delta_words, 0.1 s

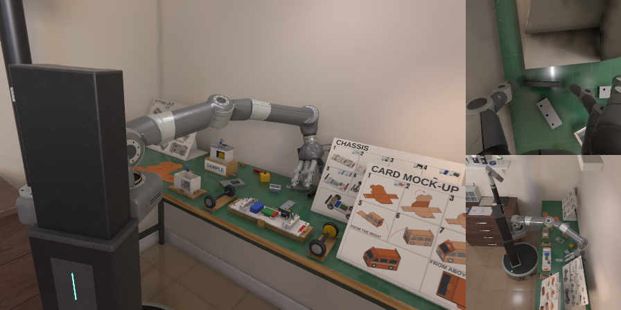R 388 483 1113, 21 95 -22, -69 -1 -72, 107, tips 0 -66 176, 30 125 157, 0 64 178, -30 125 157. Base. Camera 539, 2 33 95, 100 -7 0

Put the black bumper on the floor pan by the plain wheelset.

R right 1 down 21 tipaway 0 open 1t500500500i500500500m500500500r500500500 B500500500
